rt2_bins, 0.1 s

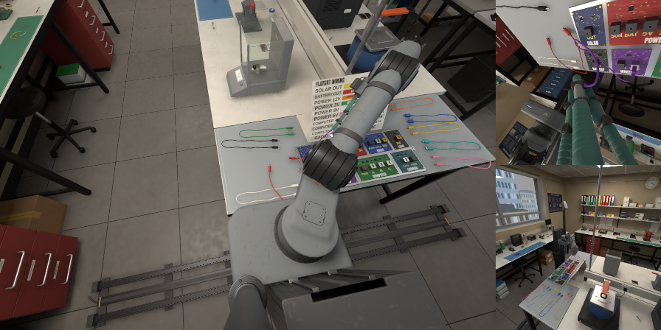R 422 -285 1080, -34 57 -75, 36 -65 -67, 22. Base. Camera 3 157 1706, 46 -8 -89, -17 -98 0

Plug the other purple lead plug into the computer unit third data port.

0 127 115 127 120 125 109 224 128 128 128
